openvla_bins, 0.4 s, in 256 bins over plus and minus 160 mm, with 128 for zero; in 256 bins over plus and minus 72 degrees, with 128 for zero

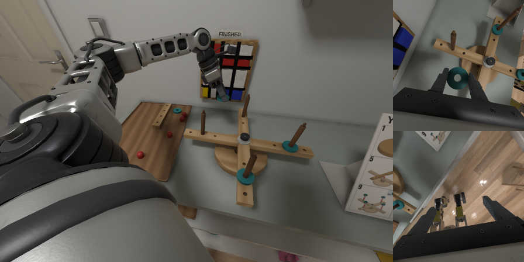R 361 157 127, 0 75 66, 65 50 -57, 110. L 110 -142 553, 49 69 54, -10 66 -75, 45. Base. Head 49 41. Camera 470, 0 -75 -66

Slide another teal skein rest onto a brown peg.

128 128 128 128 128 128 255 174 108 122 128 128 128 82 128 128 128 128 128
